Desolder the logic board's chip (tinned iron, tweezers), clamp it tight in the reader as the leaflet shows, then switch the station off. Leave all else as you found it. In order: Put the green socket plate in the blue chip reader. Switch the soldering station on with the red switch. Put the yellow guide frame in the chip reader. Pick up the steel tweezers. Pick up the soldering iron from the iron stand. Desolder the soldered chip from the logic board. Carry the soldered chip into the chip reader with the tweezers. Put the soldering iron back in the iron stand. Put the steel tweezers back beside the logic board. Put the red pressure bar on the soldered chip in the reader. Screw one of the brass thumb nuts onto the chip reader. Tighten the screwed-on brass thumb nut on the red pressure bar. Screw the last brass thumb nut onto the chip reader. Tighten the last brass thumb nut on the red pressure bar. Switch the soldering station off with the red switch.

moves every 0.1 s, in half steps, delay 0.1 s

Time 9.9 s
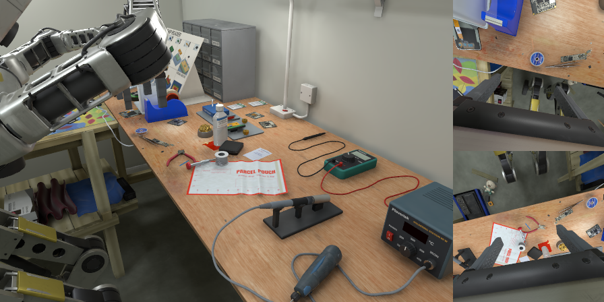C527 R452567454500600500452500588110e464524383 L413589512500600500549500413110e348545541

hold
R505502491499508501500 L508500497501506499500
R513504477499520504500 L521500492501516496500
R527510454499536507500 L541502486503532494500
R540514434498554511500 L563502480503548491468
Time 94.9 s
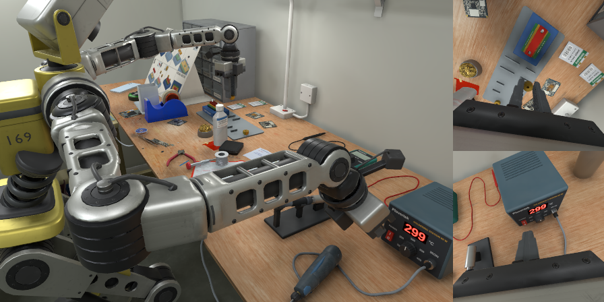C527 R565601365560577521533500406000e466559323 L500593543500600500566500575019e428546543

L429500570499468501500
L445500556500474500500
L466500536501482501500
L485500516
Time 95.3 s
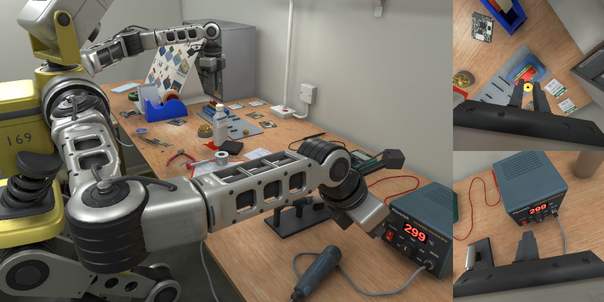C527 R565600365560577521533500406000e466559323 L485593558501600499546500589019e413547553

hold
L500500500500500500500
hold
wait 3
L500508500
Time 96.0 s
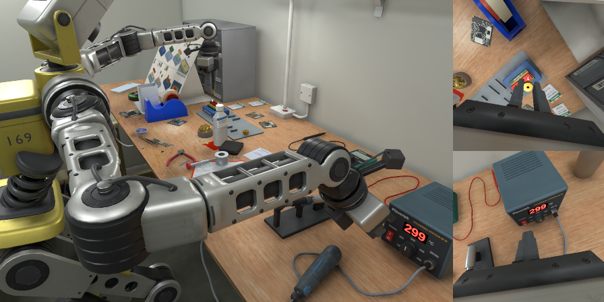C527 R565601365560577521533500406000e466559323 L483593560500600500543500590019e412547554

L500516500
L500522500
L500524500
L500520500
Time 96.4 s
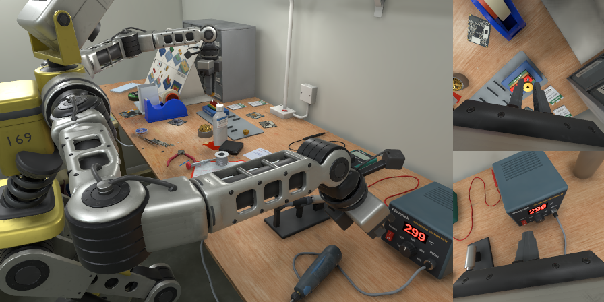C527 R565601365560577521533500406000e466559323 L483597560500600500543500590019e412548554

L500510500
L500504500
hold
hold
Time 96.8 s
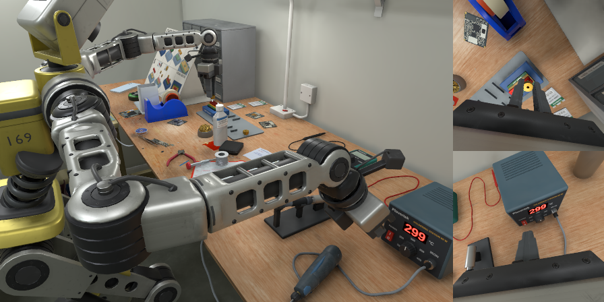C527 R565601365560577521533500406000e466559323 L483599560500600500543500590019e412549554

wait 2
L500502500
L500504500
L500508500
L500508500
L500510500
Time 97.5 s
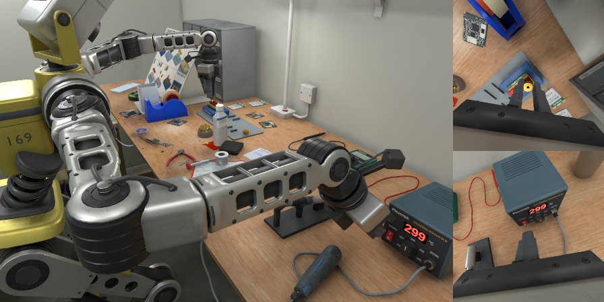C527 R565601365560577521533500406000e466559323 L483600560500600500543500590019e412550554

L500508500
L501506501
L501504501500500500505
hold
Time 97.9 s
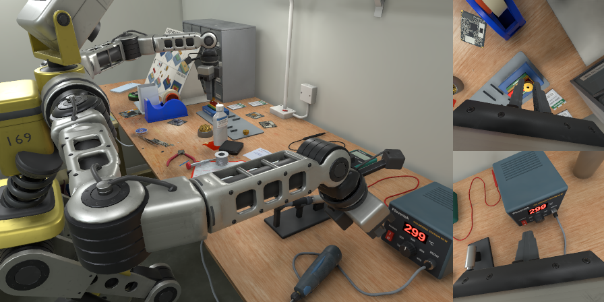C527 R565600365560577521533500406000e466559323 L483601560500600499543501590019e411550554

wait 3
L501504501501546499504
L503504503501592499500e500498500
L504504504500612500500
L506504503500614500500
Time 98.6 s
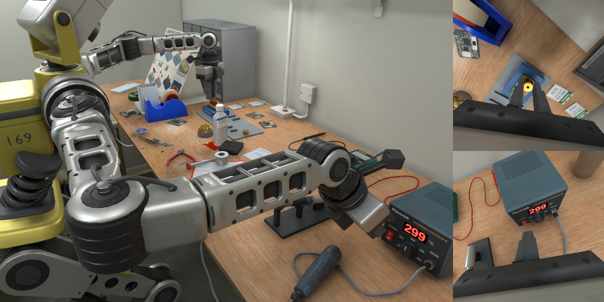C527 R565600365560577521533500406000e466559323 L483601560500600500569500572019e411550554

L506504503500614500500
L506504500500614500500e506498497
L506504500500614500500
L506504500500612500500
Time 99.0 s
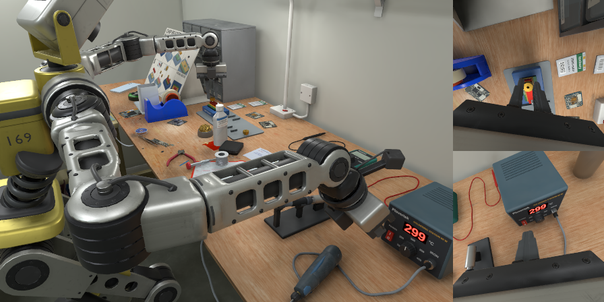C527 R565600365560577521533500406000e466559323 L484601560500600500600500496019e413551554

L504504498500612500500
L506504497501614499500
L504504496500614500500e501500499
L504504496500614500500
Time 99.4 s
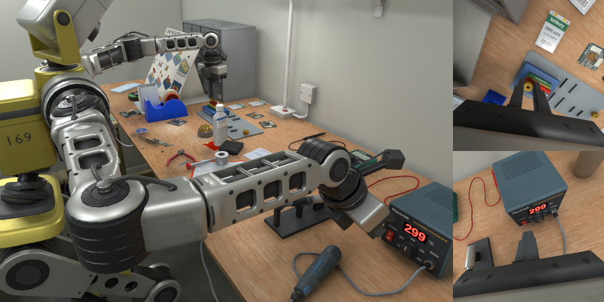C527 R565601365560577521533500406000e466559323 L485601560500600500564500424019e413552553

L501504496500614500500
L501504496500614500500e500502500
L501504496500614500500
L498504496500614500500
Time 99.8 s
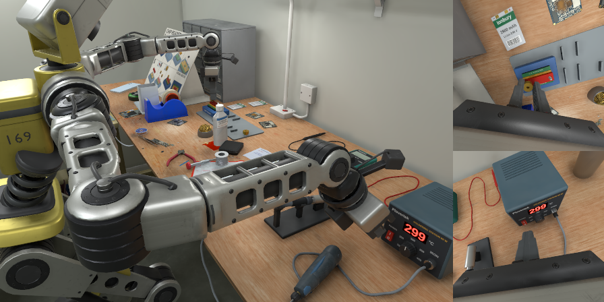C527 R565601365560577521533500406000e466558323 L485601559500600500486500401019e414552553

L498504496500614500500e496502502
L497504497500614500500
L497504497500614500500
L496504499500612500500e492498503
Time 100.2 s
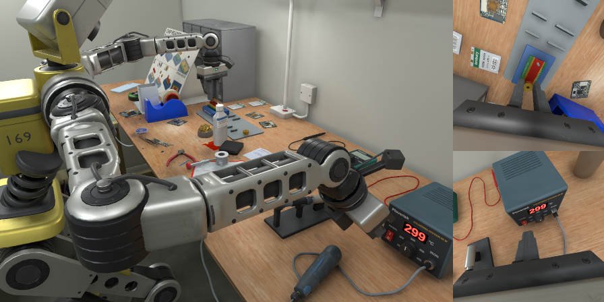C527 R565601365560577521533500406000e466559323 L485601558500600500417500444019e413552554

L497504500500612500500
L497504500500614500500
L496504502500614500500
L497504503500614500500e496500502
